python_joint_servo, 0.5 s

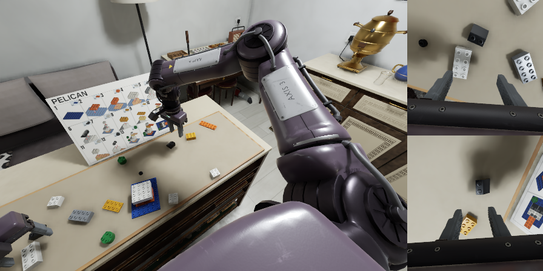R joints 113 25 -131 76 -65 27 -151, 585 -208 94, 0 0 -100, 93 36 0, 44. L joints 124 62 -133 113 -72 9 -27, 434 316 78, 1 0 -100, 29 -96 1, 76. Torso joints 710. Base. Camera 122 -44 581, 56 -38 -73, -56 -83 0
right.servo_j([1.980, 0.434, -2.285, 1.334, -1.128, 0.476, -2.632])
right.gripper.move(0.044)
left.servo_j([2.157, 1.079, -2.324, 1.965, -1.253, 0.154, -0.465])
left.gripper.move(0.076)
torso.move(0.710)
base.move(0.000, 0.000, 0.000)

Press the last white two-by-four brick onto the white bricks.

right.servo_j([1.984, 0.434, -2.285, 1.335, -1.130, 0.477, -2.632])
left.servo_j([2.099, 1.145, -2.319, 1.891, -1.258, 0.115, -0.703])
torso.move(0.708)
